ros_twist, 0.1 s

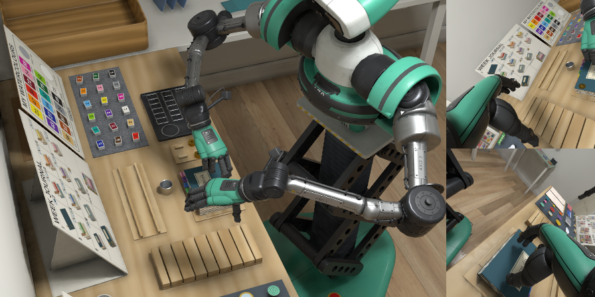R 378 -115 73, 1 3 -100, 8 100 3, 64, tips 15 4 125, 24 84 125, 6 83 125, -10 40 66, -21 39 59. L 539 90 206, 12 -19 -98, -56 80 -22, 96, tips 15 12 123, 21 -106 124, 4 -106 125, -13 -107 122, -28 -104 102. Base. Camera 1242 1022 1553, -44 -56 -70, -79 61 1

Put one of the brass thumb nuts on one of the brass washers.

right_twist: {linear: {x: -0.032, y: -0.160, z: 0.000}, angular: {x: -0.13, y: -0.02, z: 0.65}}
right_gripper: {position: 0.045}
right_thumb: {thumb_x: 0.000, thumb_y: 0.041, thumb_z: 0.005}
right_index: {index_x: 0.002, index_y: -0.035, index_z: -0.002}
right_middle: {middle_x: 0.000, middle_y: -0.037, middle_z: 0.000}
right_ring: {ring_x: 0.000, ring_y: 0.000, ring_z: 0.000}
right_little: {little_x: 0.000, little_y: 0.000, little_z: 0.000}
left_twist: {linear: {x: 0.000, y: 0.000, z: 0.000}, angular: {x: 0.00, y: 0.00, z: 0.00}}
left_gripper: {position: 0.096}
left_thumb: {thumb_x: 0.000, thumb_y: 0.000, thumb_z: 0.000}
left_index: {index_x: 0.000, index_y: 0.000, index_z: 0.000}
left_middle: {middle_x: 0.000, middle_y: 0.000, middle_z: 0.000}
left_ring: {ring_x: 0.000, ring_y: 0.000, ring_z: 0.000}
left_little: {little_x: 0.000, little_y: 0.000, little_z: 0.000}
cmd_vel: {linear: {x: 0.000, y: 0.000}, angular: {z: 0.00}}
